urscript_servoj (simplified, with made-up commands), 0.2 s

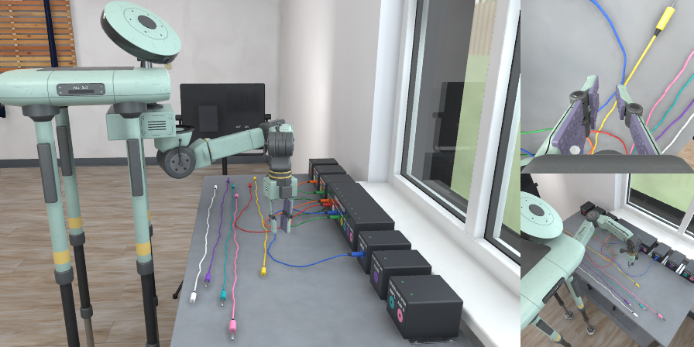R joints -12 99 79 119 -103 -95 -26, 498 -311 89, 0 0 -100, -99 -13 0, 23. Torso joints 591. Base. Camera 155 -1431 597, 24 93 -29, 97 -25 0
servoj([-0.2083, 1.7286, 1.3710, 2.0787, -1.8048, -1.6641, -0.4584])
rq_move(207)
set_torso([0.591])
set_base([0.000, 0.000, 0.0000])

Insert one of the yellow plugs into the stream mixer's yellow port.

servoj([-0.0748, 1.7364, 1.3908, 2.0372, -1.7989, -1.6539, -0.3841])
set_base([0.000, 0.000, -0.0001])
